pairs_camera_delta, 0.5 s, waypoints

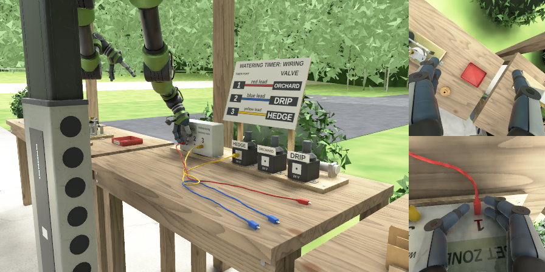R -101 23 1604, 7 94 35, -69 -20 70, 25, tips 0 -22 145, 12 20 146, -12 21 147. L -475 -346 1917, 27 80 53, 93 -7 -37, 126, tips 0 75 145, 12 -74 147, -12 -74 147. Base. Camera 373, -1 -98 -17

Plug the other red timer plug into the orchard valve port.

R: position x=+70 y=-9 z=-172 rotation rx=+16.4 ry=+15.4 rz=+1.2 grip=+1 thumb thumb_x=+0 thumb_y=+0 thumb_z=+0 index index_x=+0 index_y=+0 index_z=+0 middle middle_x=+0 middle_y=+0 middle_z=+0 | L: position x=+0 y=+0 z=-1 | base forward=+0 left=+0 turn_left=+0.0
